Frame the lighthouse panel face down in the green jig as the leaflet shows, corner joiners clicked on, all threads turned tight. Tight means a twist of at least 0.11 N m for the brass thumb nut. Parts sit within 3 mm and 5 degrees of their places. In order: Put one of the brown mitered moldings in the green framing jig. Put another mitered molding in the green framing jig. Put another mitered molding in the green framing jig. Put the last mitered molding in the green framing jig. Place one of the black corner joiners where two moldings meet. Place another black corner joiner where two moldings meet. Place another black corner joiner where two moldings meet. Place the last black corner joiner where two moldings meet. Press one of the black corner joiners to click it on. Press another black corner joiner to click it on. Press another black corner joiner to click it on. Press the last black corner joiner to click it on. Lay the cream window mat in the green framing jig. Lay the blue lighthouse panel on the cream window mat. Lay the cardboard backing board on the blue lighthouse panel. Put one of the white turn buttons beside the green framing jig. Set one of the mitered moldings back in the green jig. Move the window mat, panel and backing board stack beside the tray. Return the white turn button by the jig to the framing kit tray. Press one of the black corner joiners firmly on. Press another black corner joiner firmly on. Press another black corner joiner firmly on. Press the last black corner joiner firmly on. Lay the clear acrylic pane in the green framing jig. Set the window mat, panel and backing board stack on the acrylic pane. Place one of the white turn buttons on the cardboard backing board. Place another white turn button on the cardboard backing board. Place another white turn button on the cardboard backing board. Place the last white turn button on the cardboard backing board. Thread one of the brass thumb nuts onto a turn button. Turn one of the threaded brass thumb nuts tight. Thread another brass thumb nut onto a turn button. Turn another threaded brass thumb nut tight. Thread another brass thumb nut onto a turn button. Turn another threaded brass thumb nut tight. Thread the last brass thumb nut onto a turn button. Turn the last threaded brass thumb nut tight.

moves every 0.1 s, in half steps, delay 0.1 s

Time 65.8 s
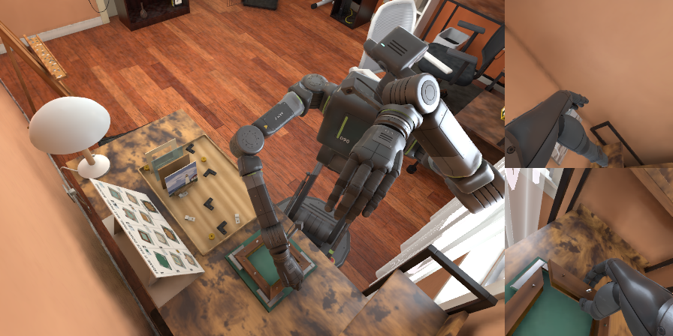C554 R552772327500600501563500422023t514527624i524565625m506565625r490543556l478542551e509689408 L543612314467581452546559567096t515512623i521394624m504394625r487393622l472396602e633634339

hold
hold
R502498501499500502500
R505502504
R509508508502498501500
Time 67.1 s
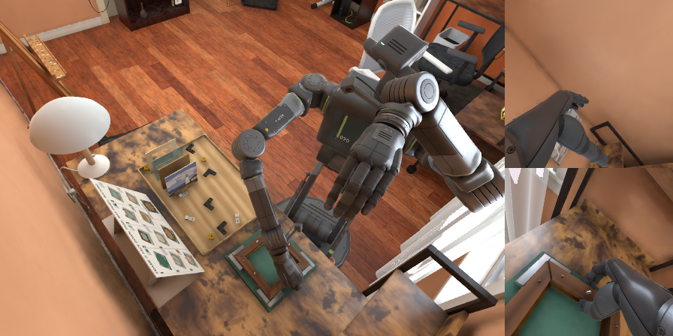C554 R553779328499600501564501423024t514525624i524564625m506564625r490543556l478542551e510693407 L543612314467581451546559567096t515512623i521394624m504394625r487393622l472396602e633634338

hold
R503498500500500500500t500510498i499498499
Rt500503500i500499500m500499500
Rt500499500i500501500m500501500
Rt500499500
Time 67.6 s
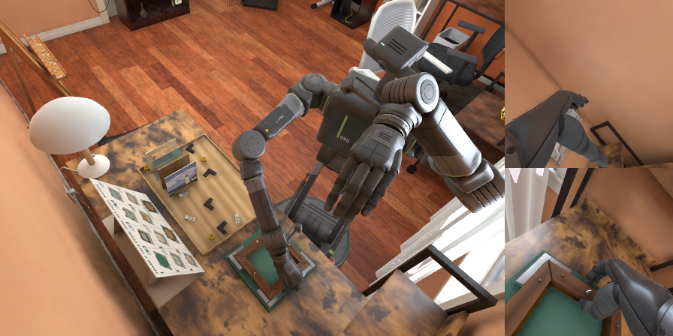C554 R553779328499600501564501423025t514524624i524564625m507565626r490543556l478542551e511693407 L543612314467581452546559567096t515512623i521394624m504394625r487393622l472396602e633634338

Rt500499500i500502500m500502500
Rt500498500i500503500m500503500
Rt500496500i500504500m500504500
hold
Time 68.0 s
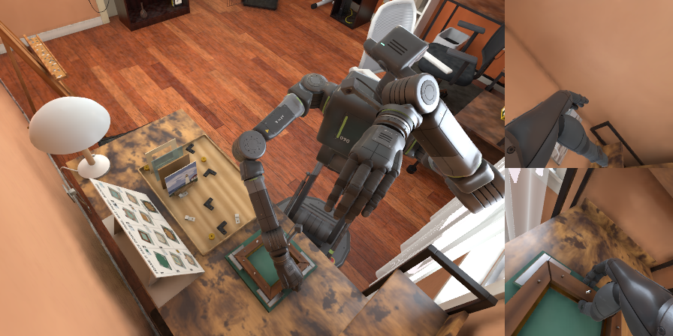C554 R553780328499600501564501423031t514522624i524567625m507567625r490543556l478542551e511693407 L543612314467581452546559567096t515512623i521394624m504394625r487393622l472396602e633634338

hold
Rt500501500i500503500m500503500r500498502l500499501
Rt500502500r500498506l501497503
Rr500499505l501498506
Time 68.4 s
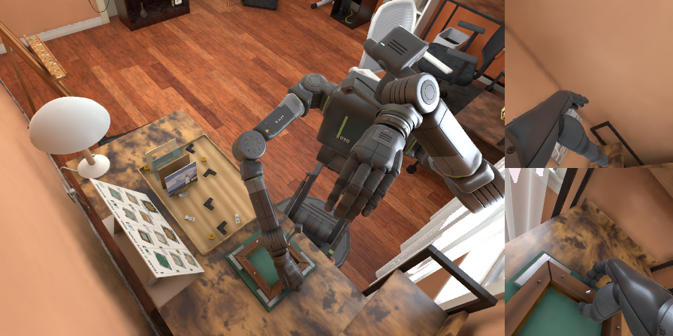C554 R553780328499600501564501423036t514520624i524571625m507571625r490541557l478541551e511693407 L543612314467581452546559567096t515512623i521394624m504394625r487393622l472396602e633634338

Rr500500503l500500504
Rr500500502l500500503
Rr500500502
Rr500500502
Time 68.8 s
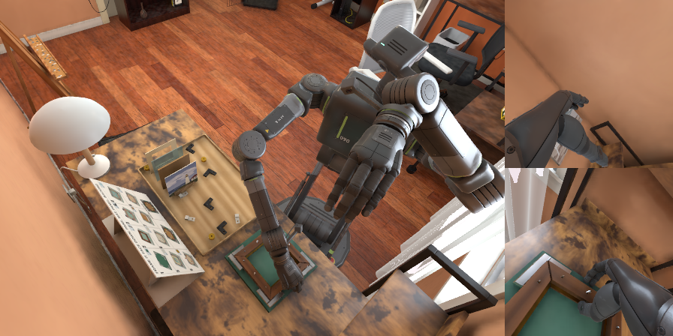C554 R553780328499600501564501423036t514521624i524572625m507572625r490541563l478540557e511693407 L543612314467581452546559567096t515512623i521394624m504394625r487393622l472396602e633634338

Rr500500502l501500501
hold
hold
R500498503r500500501
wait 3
R502478501
R502462501
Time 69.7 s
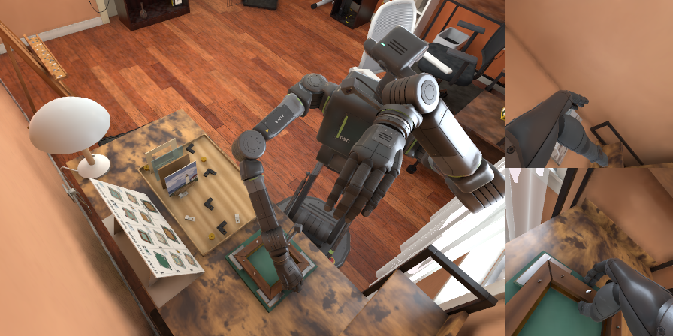C554 R553779328499600501564501423036t514521624i524572625m507572625r490541565l479540558e510692407 L543612314467581452546559567096t515512623i521394624m504394625r487393622l472396602e633634338

R500466500l500499501
R500484503r500500501
Rl500500501
Rt501501500
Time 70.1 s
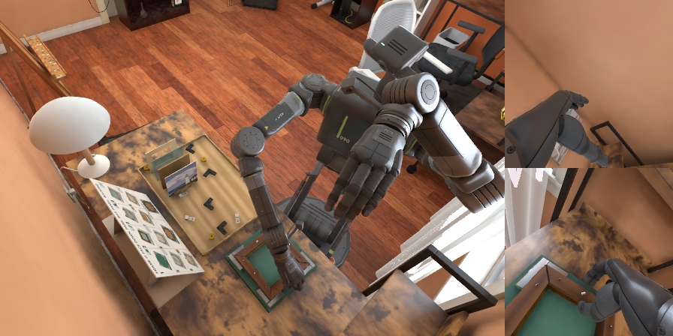C554 R553775328499600501564501423036t515521624i524572625m507572625r490540566l478539559e509689408 L543612314467581452546559567096t515512623i521394624m504394625r487393622l472396602e633634338

hold
Rt501499500i500502501
R502498501t500492501i499510502m499491495
Rt499480502i496520502m498476477
Rt500473500i494527499m499475462
Rt500476497i494522496m503485463
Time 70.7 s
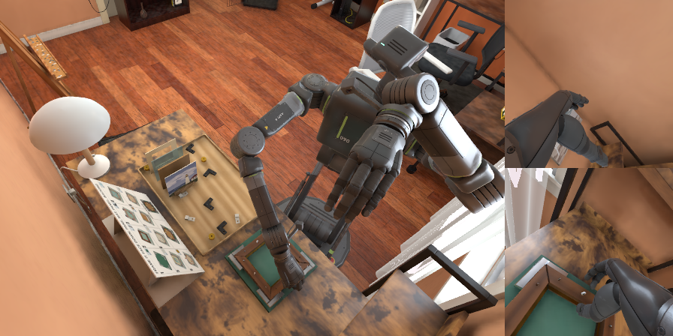C554 R553775328499600501564501423044t515512626i522583628m503559616r490540566l478539559e509689407 L543612314467581452546559567096t515512623i521394624m504394625r487393622l472396602e633634338

Ri495512497m502495478
Rm500499489
Rm500499494
Rm500500496
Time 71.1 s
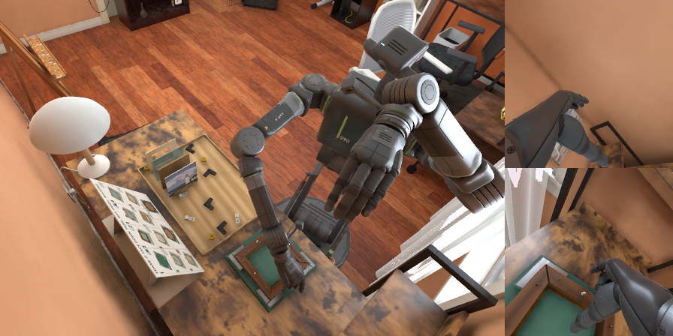C554 R553775328499600501564501423071t515488623i515605624m506544577r490540566l478539559e509690407 L543612314467581452546559567096t515512623i521394624m504394625r487393622l472396602e633634338

Rm500500498
hold
hold
R496476510500502500500
R487450521500506500500t500501500i500495501e480450514
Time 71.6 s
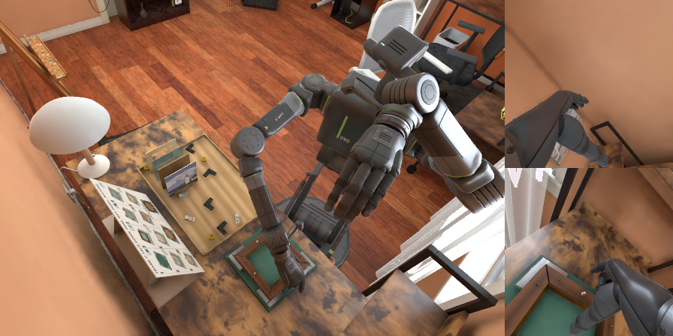C554 R553774328499600501564501423072t515488623i515605624m506544575r490540566l478539559e509689408 L543612314467581452546559567096t515512623i521394624m504394625r487393622l472396602e633634338

R471448546500514500500t500506502i500488502e467426529
R451474577500522500500t500511502i500484498e457424550
R440494596500526500500t500514500i500487493e448448569
R437498602501528498500t500511498i500489486e441474589
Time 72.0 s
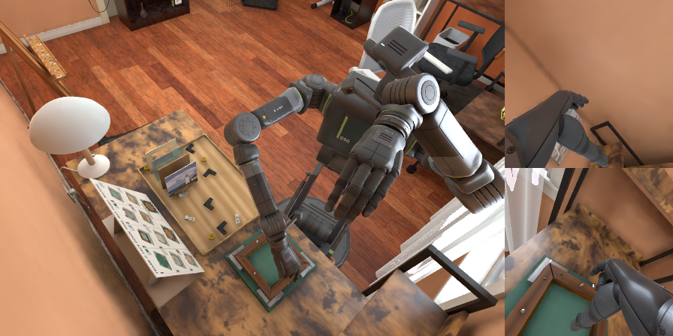C554 R545767339499600501555501416055t515496625i515589624m506544575r490540566l478539559e501674417 L543612314467581452546559567096t515512623i521394624m504394625r487393622l472396602e633634338

R439498601501530498500t500508494i501489486e435510611
R439498598500530500500t500509488i501489490
R437498599500530500500t501510485i501490496
R437500599500528500500t501511488i501494499
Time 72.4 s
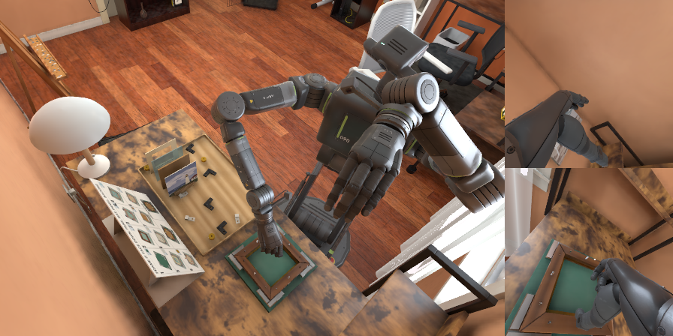C554 R532767359500600501536501407033t515511616i516574608m506544575r490540566l478539559e489677441 L543612314467581451546559567096t515512623i521394624m504394625r487393622l472396602e633634338

R439498598500528500500t501511494i500495500
R439500598502528501500t501510498i500497500
R440498596502530501500t500499499i501497499m500500499
R440498596500530500500t500495500i500499500m500500499
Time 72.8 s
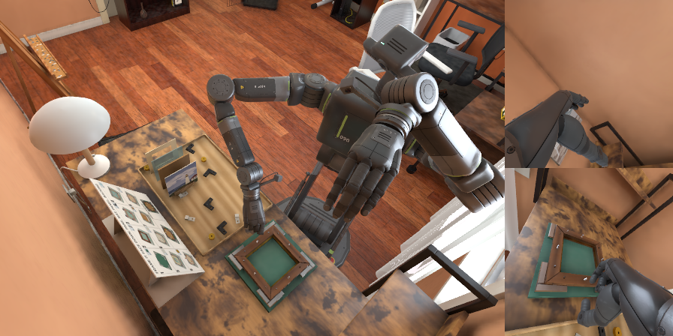C554 R519767378500600500517500401017t517524607i517568608m506544574r490540566l478539559e485681467 L543612314467581451546559567096t515512623i521394624m504394625r487393622l472396602e633634338

R439498598500528500500t500500499m499500500
R437498599500528500500t500503500m500500501
R439500598502528501500t500504500
R439500598502530501500
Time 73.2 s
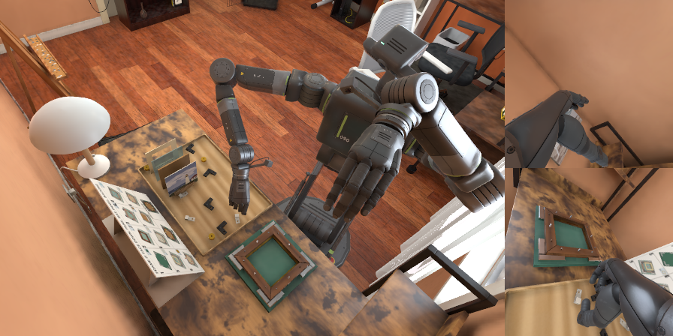C554 R507767398500600500497500400018t517523606i517567608m506543574r490540566l478539559e490682492 L543612314467581452546559567096t515512623i521394624m504394625r487393622l472396602e633634338

R440498596500528500500t500502499i500497499m500500499
R437498596500528500500t501503500i500501500m500500499
R437498596500530500500t500502500i500499500
R436498598502530501500i500501500m500500501e564500585
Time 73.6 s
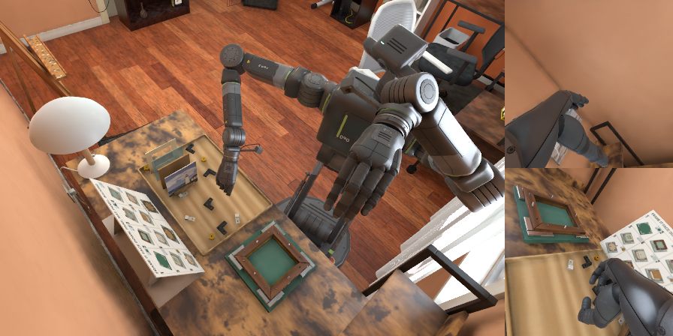C554 R494767418500600500477500403015t517525606i517567607m506543574r490540566l478539559e500681512 L543612314467581451546559567096t515512623i521394624m504394625r487393622l472396602e633634338

R437498596502528501500e563502576
R437500596500528500500i500501500
R442514588500526500500
R450538579500524500500
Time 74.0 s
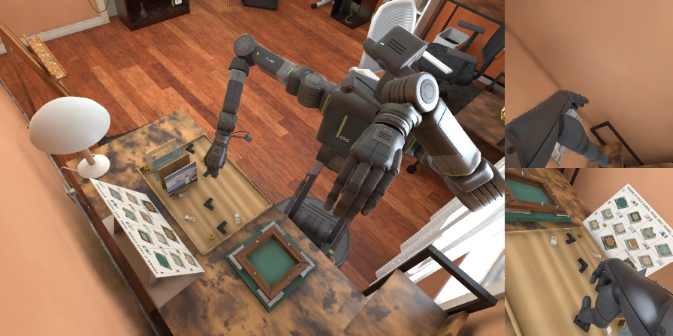C554 R481767438500600499457499409014t517526606i517568607m506543575r490540566l478539559e512681526 L543612314467581451546559567096t515512623i521394624m504394625r487393622l472396602e633634338

R467558550502516501500
R486568522
R499552502t501500500
R503524497500500500500
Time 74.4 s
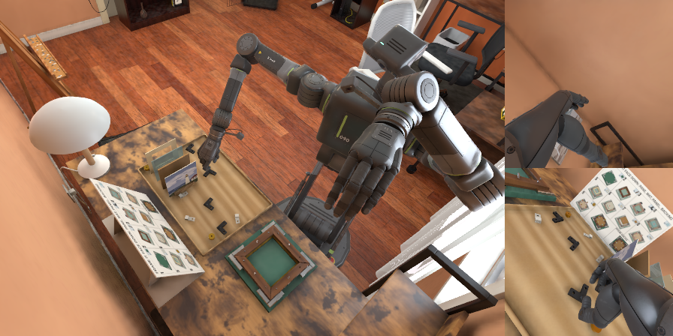C554 R475779447500600500449500414014t517526606i517568607m506543575r490540566l478539559e510683524 L543612314467581451546559567096t515512623i521394624m504394625r487393622l472396602e633634338

hold
R503498500
hold
R501504498
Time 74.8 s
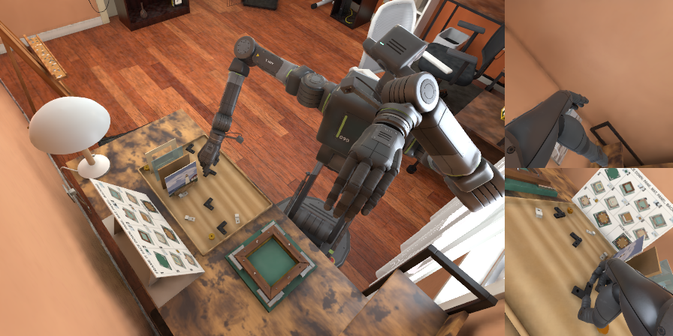C554 R476781447500600500449500414014t518526606i517568607m506543575r490540566l478539559e510683523 L543612314467581451546559567096t515512623i521394624m504394625r487393622l472396602e633634338

R503518497e486500485
R503532497e480504477
R504536498e480508477
R503530500e485508481
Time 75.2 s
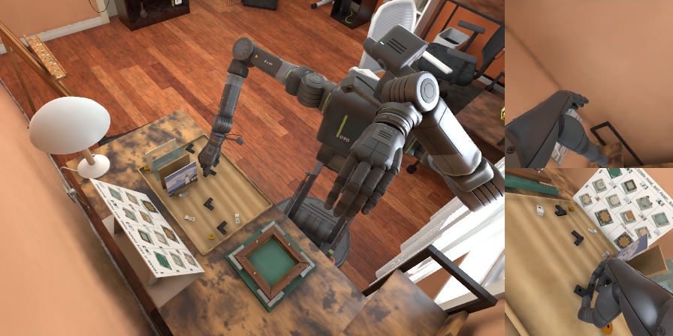C554 R476786446500600500449500414014t518526606i517568607m506543575r490540566l478539559e507684520 L543612314467581451546559567096t515512623i521394624m504394625r487393622l472396602e633634338

R503522500e485504481
R503514500e485500481
R501506498501500498500e491498489
Re497498497
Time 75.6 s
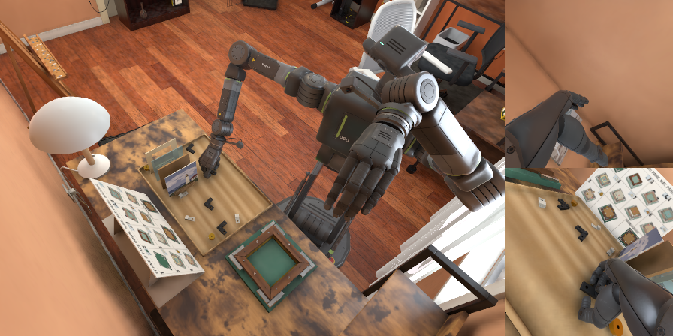C554 R476790446500600499449499414014t517526606i517567607m506543575r490540566l478539559e505684518 L543612314467581451546559567096t515512623i521394624m504394625r487393622l472396602e633634338

Rt500500501
Rt500503501i500497501
Rt500505501i500496501
R502502501i500496501
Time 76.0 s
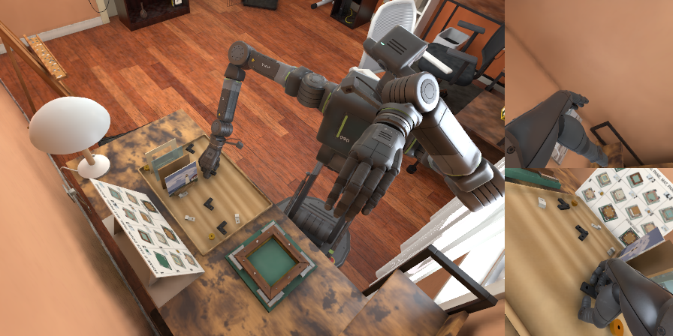C554 R476790446500600500449500414013t517527606i517566607m506543575r490540566l478539559e504684517 L543612314467581451546559567096t515512623i521394624m504394625r487393622l472396602e633634338

Ri500496501
Ri500496501
Rt500502500i500496500
Rt500503500i500496500
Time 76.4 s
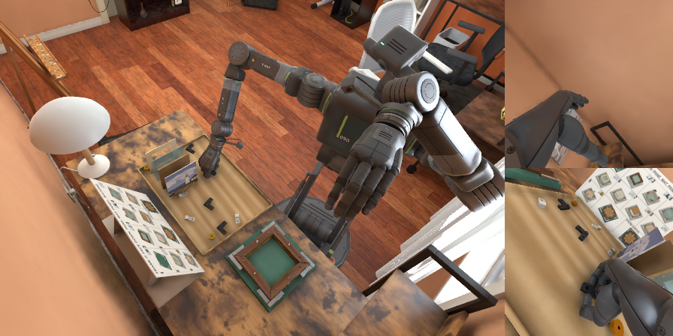C554 R476790446500600500449500414007t517531606i518562607m506543575r490540566l478539559e504684517 L543612314467581451546559567096t515512623i521394624m504394625r487393622l472396602e633634338

Rt500503500i500496501
Rt501500500i500499500m500500499
Rt501502499i500498499m500500497r500500498l501500498
Rr500500497
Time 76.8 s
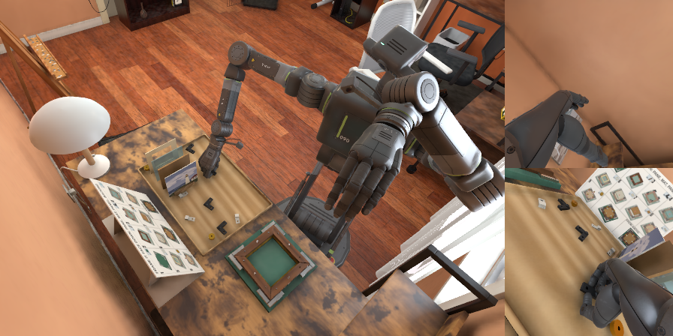C554 R476790446500600500449500414005t517532606i518560607m506543574r490540566l478539559e504684517 L543612314467581451546559567096t515512623i521394624m504394625r487393622l472396602e633634338

Rt501503499i501496499m500500497r500500497l501500497
Rm500500497r500500497
Rt500502499m500500497r500500497l500500498
Rm500500497r500500497l500500498
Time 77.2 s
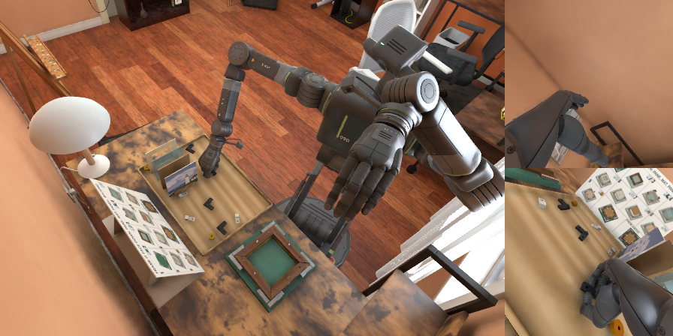C554 R476790446500600500450500414004t518533606i519560607m506544570r490540562l479539556e504684517 L543612314467581451546559567096t515512623i521394624m504394625r487393622l472396602e633634338

hold
R502484501m500500497r500501498l500501498
R502460501
R509442492502502501500
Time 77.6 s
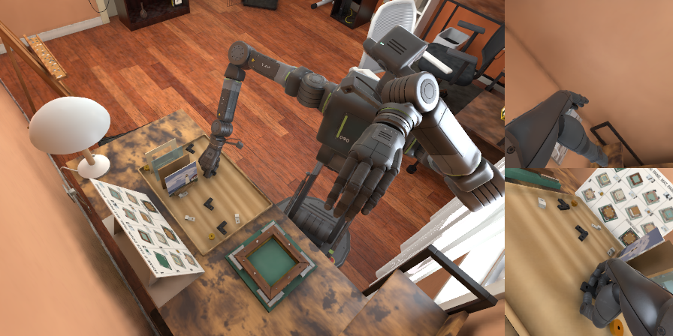C554 R476788446500600500449500414004t518533606i519560607m506544566r490541559l479540553e505682518 L543612314467581451546559567096t515512623i521394624m504394625r487393622l472396602e633634338

R528442474500504500500m500501499r500501499l500501499
R548454451500506500500
R566476430500508500500e479508476
R576490415500508500500e455510445
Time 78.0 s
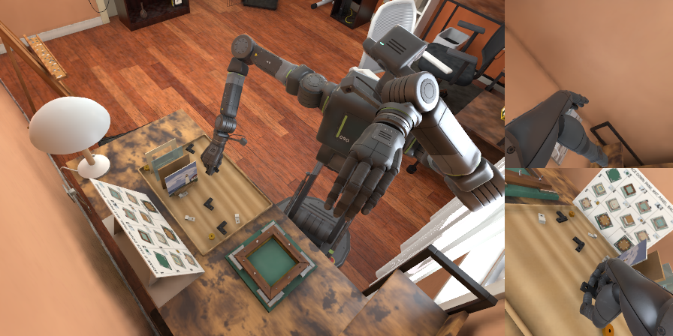C554 R482778440500600500447500415004t518533606i519560608m506544565r490542558l478541552e506681519 L543612314467581451546559567096t515512623i521394624m504394625r487393622l472396602e633634338

R582498409500510500500
R582500409500510500500
R582498409500510500500e445530399
R585498409500510500500
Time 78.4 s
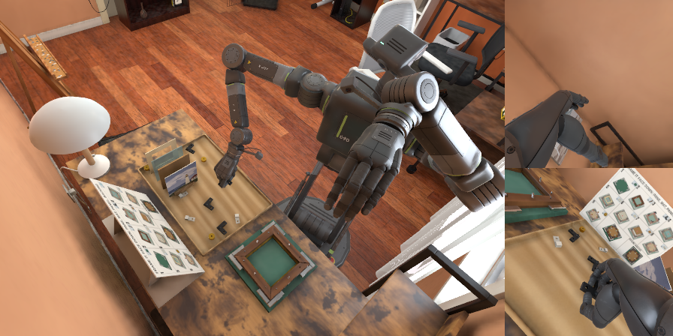C554 R496778425500600500442500419004t518533606i519560608m506545565r490542558l478541552e497683507 L543612314467581451546559567096t515512623i521394624m504394625r487393622l472396602e633634338

R586498411500510500500
R583498411500510500500
R582498412500510500500e479544360
R583498414500510500500e492542355
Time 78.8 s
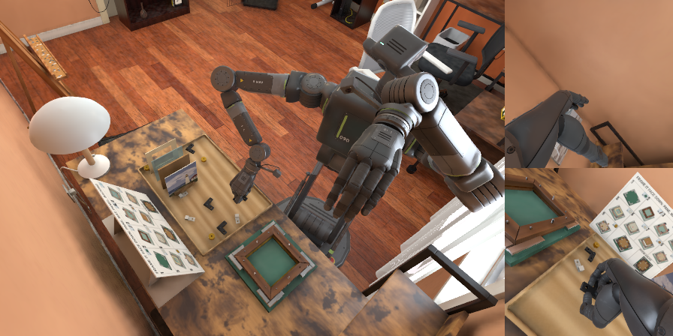C554 R514778404500600500435500424004t518533606i519560608m506545565r490542558l478541552e487694475 L543612314467581451546559567096t515512623i521394624m504394625r487393622l472396602e633634338

R583498414500510500500e509544356
R585498412500510500500e522546360
R582498412502510501500e535544366
R579498415502510501500e543540375
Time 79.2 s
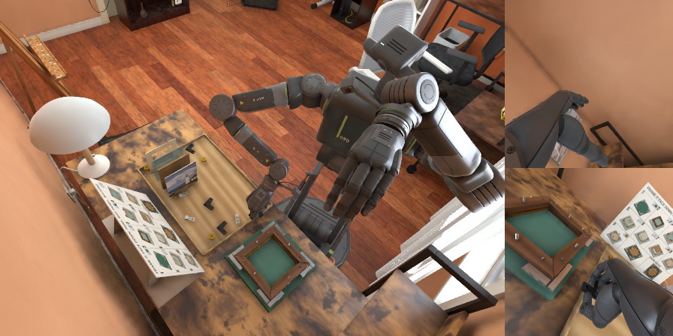C554 R528778389500600500431500428004t518533606i519560608m506545565r490542558l478541552e489701454 L543612314467581452546559567096t515512623i521394624m504394625r487393622l472396602e633634338

R571496424500508500500e547532395
R557498444500506500500e540524424
R532496469e523512459
Re508504488
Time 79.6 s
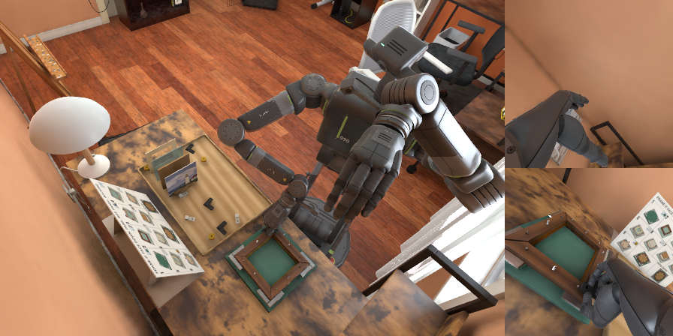C554 R543778372500600500426500432004t518533606i519560608m506545565r490542558l478541552e498708430 L543612314467581452546559567096t515512623i521394624m504394625r487393622l472396602e633634339

hold
hold
R500504503499500502500
R499508504499502502500
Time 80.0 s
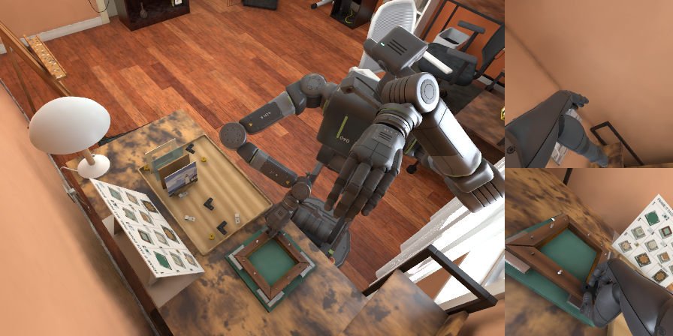C554 R543778372500600500426500432004t518533606i519560608m506545565r490542558l478541552e498708431 L543612314467581451546559567096t515512623i521394624m504394625r487393622l472396602e633634339

R500510503
R500510503
hold
hold
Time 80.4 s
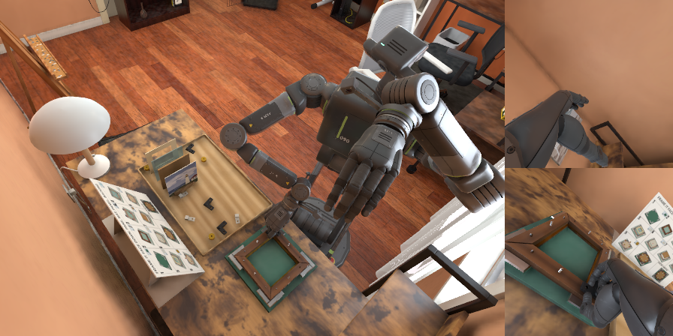C554 R543780372499600500426499433004t518533606i519560608m506545565r490542558l478541552e499710431 L543612314467581452546559567096t515512623i521394624m504394625r487393622l472396602e633634338

hold
Rt499501500i500498499
Rt501500500i500499500
Rt500499500i500501500
Rt500498500i500502500
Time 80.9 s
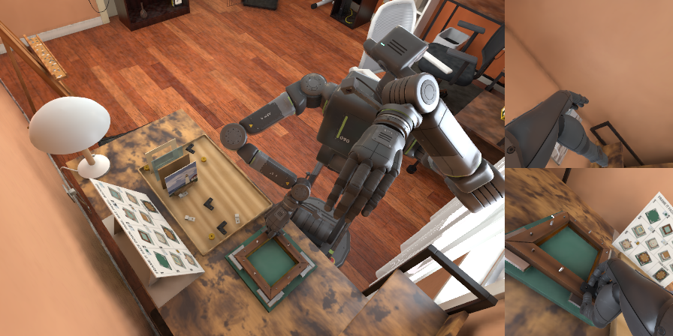C554 R543780373499600500426499433005t518533606i518560608m506545565r490542558l478541552e499710431 L543612314467581452546559567096t515512623i521394624m504394625r487393622l472396602e633634338

Rt500497500i500503500
Rt500497500i500503500
Rt500497500i500504500
hold
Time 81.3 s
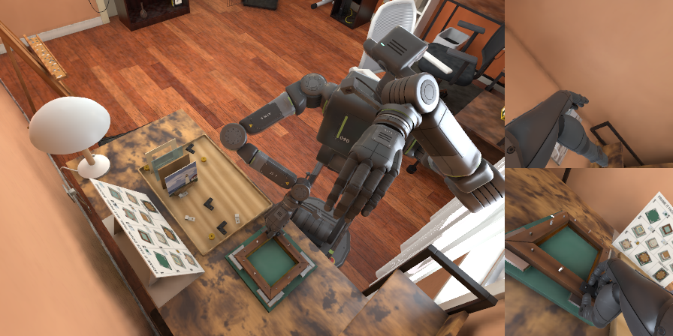C554 R543780373499600500426499433009t518530606i518563608m506545565r490542558l478541552e499710431 L543612314467581452546559567096t515512623i521394624m504394625r487393622l472396602e633634338

hold
Ri499501500m500499503r500500502l500500502
Rt499500500m500499506r500499504l500500503
Rm500500506l501498505
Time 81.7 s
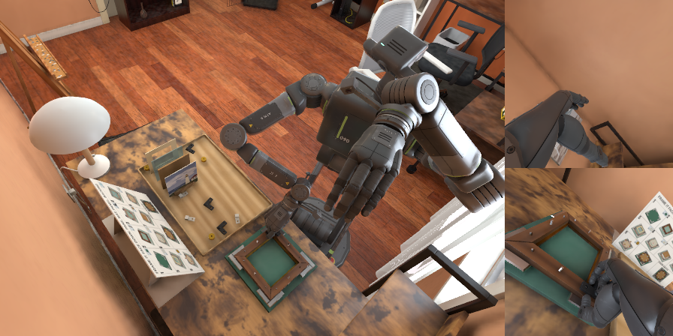C554 R543780373499600500426499433012t518528606i518566608m506544567r490542559l478541553e499710431 L543612314467581452546559567096t515512623i521394624m504394625r487393622l472396602e633634338

Rm500500505r500500503l500499503
Rm500500504r500500503
Rl500500502
R502492501r500500502
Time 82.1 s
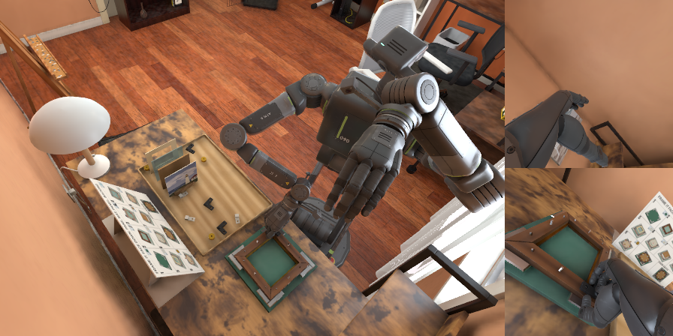C554 R543780373499600500426499433012t517528606i517566608m506543574r490541564l478540557e499710431 L543612314467581452546559567096t515512623i521394624m504394625r487393622l472396602e633634338

R502462501r500500502
R496432505500504500500t500499500i500501500e487464499
R474432515500514500500r500499501l501499501e481462513
R451452526500528500500t500499500e477474530
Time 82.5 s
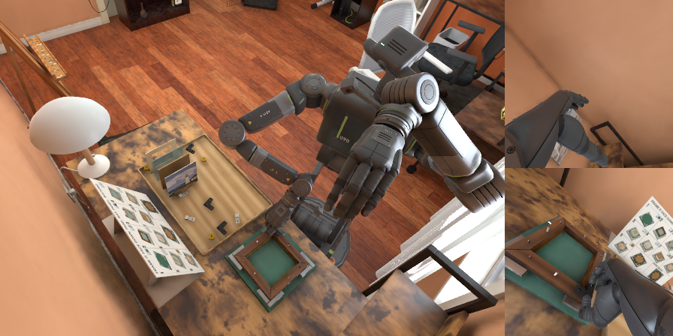C554 R541770374499600500423499436013t517527606i517567608m506544574r490541566l478539559e496704432 L543612314467581452546559567096t515512623i521394624m504394625r487393622l472396602e633634338

R437478535500536500500e477488541
R432492539500538500500e482494545
R430498540502540501500e482492545
R432498539502540501500
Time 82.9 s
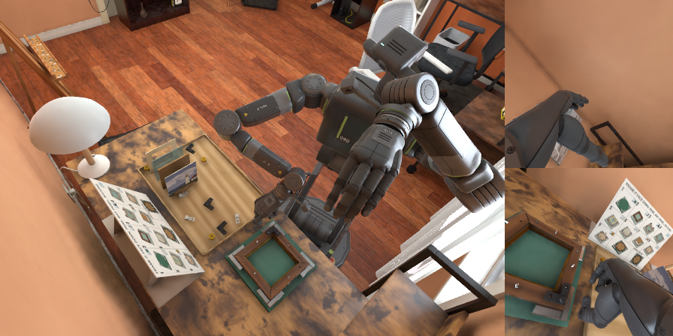C554 R528768381500600500409499458014t517527606i517567608m506544574r490540566l479539560e492702441 L543612314467581452546559567096t515512623i521394624m504394625r487393622l472396602e633634338

R433498537500540500500
R432498536500540500500
R433498537500538500500
R433498537500538500500
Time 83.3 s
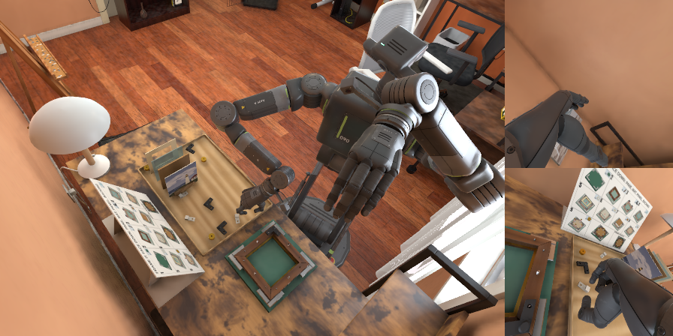C554 R514768388500600500401500484014t517527606i517567608m506544574r490540566l479539560e489701451 L543612314467581452546559567096t515512623i521394624m504394625r487393622l472396602e633634338

R433498540500540500500e491488540
R433498537500540500500e493486536
R432498539502540501500e493486536
R433498537502538501500
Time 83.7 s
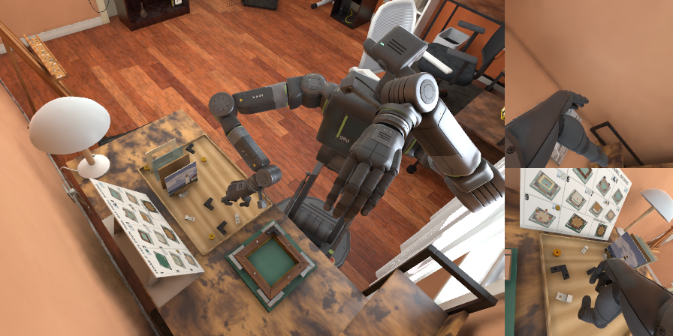C554 R500768396500600500401500512014t517527606i517567608m506544574r490540566l479539560e488699459 L543612314467581452546559567096t515512623i521394624m504394625r487393622l472396602e633634338

R433496537500540500500
R433496537500540500500
R435496538500540500500
R435502538500538500500
